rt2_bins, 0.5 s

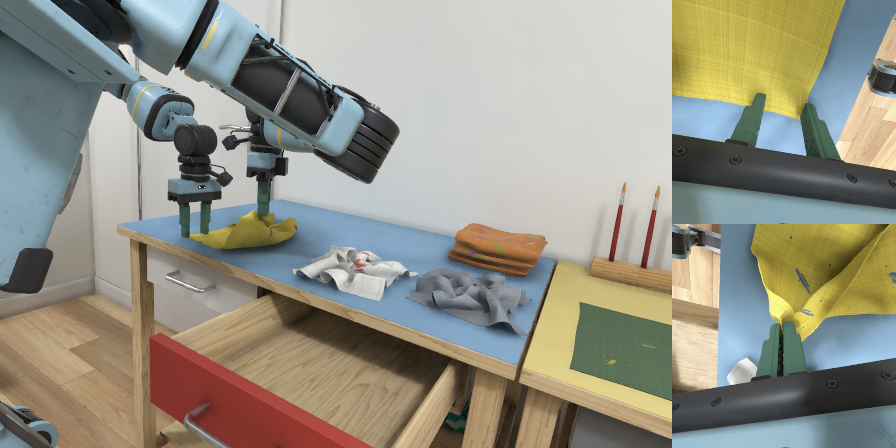R 453 -123 875, 0 0 -100, 90 44 0, 2. L 436 64 794, 0 0 -100, -99 12 0, 40. Base. Camera -199 -667 1058, 85 47 -23, 50 -86 9

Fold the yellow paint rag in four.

0 128 128 128 128 128 128 255 131 128 128 128 127 128 219 128 128 128
